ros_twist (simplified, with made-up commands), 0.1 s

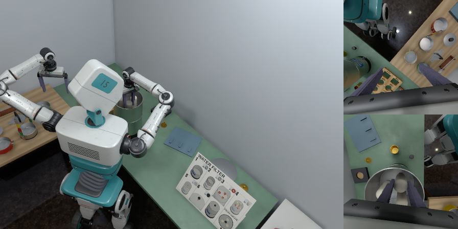R 457 -26 299, 0 0 -100, -74 68 0, 44. L 302 387 406, 0 0 -100, -32 95 0, 128. Base. Camera -756 -521 1586, 69 11 -72, 28 -95 11

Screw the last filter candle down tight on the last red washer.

right_twist: {linear: {x: -0.003, y: -0.004, z: -0.006}, angular: {x: 0.04, y: -0.02, z: 0.00}}
right_gripper: {position: 0.036}
left_twist: {linear: {x: 0.000, y: 0.000, z: 0.000}, angular: {x: 0.00, y: 0.00, z: 0.00}}
left_gripper: {position: 0.128}
cmd_vel: {linear: {x: 0.000, y: 0.000}, angular: {z: 0.00}}
